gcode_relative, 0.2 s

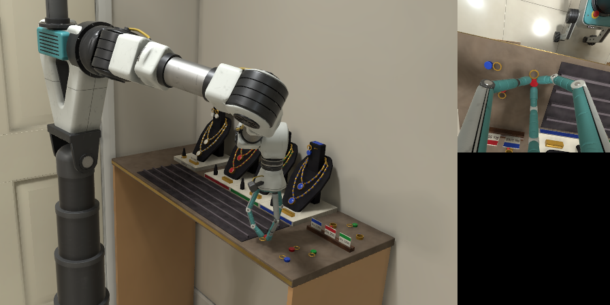R 369 -403 29, 0 0 -100, 42 91 0, 12, tips 0 -12 199, 11 7 199, -11 7 200. Base. Camera -651 -1277 722, 66 68 -32, 72 -69 4

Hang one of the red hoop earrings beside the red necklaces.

G91 G1 X1.9 Y1.8 Z7.6 A-0.5 B-1.3 C2.5 S0.0
